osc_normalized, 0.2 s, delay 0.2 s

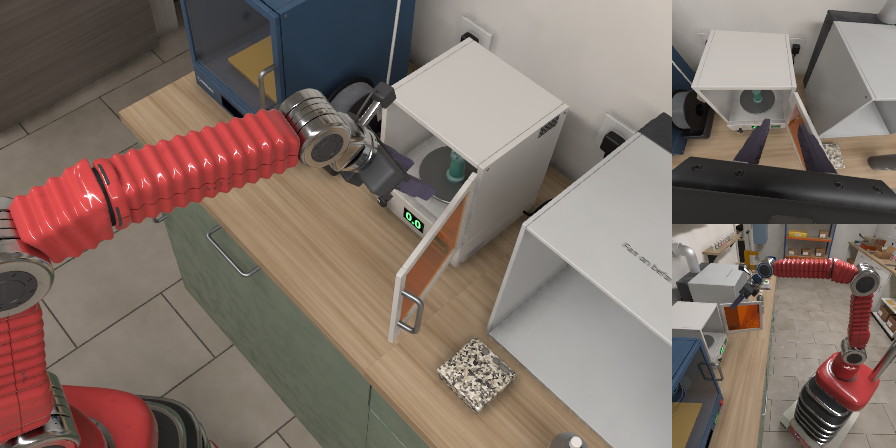R 395 -559 318, 36 -54 -76, -83 -56 0, 52. Camera -357 -491 1228, 58 4 -81, 8 -100 0

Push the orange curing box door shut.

[-0.273, -0.149, 0.005, 0.029, 0.019, -0.123, 0.19]
